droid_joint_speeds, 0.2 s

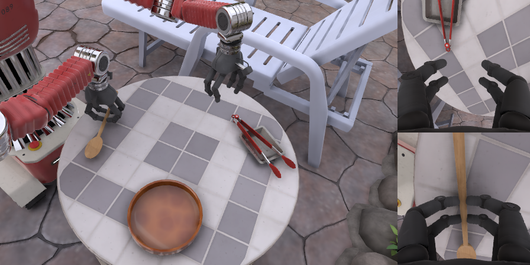R joints 102 -3 -100 102 68 -86 77, 418 123 385, 1 0 -100, 87 50 0, 6, tips 18 -12 129, 18 10 129, -18 11 130, -18 -11 130. L joints 90 43 -39 81 61 -106 94, 715 369 516, 7 -3 -100, -32 -95 0, 61, tips 18 39 147, 18 -38 147, -18 -38 147, -18 38 147. Torso joints 22. Camera 985 -224 1092, -31 55 -78, 81 58 8

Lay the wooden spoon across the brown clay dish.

[0.10, 0.01, 0.14, 0.10, 0.12, -0.13, 0.03, 1.00, 0.000, 0.000, 0.000, 0.000, 0.000, 0.000, 0.000, 0.000, 0.000, 0.000, 0.000, 0.000, 0.00, 0.00, 0.00, 0.00, 0.00, 0.00, 0.00, 0.52, 0.000, 0.000, 0.000, 0.000, 0.000, 0.000, 0.000, 0.000, 0.000, 0.000, 0.000, 0.000, 0.000]
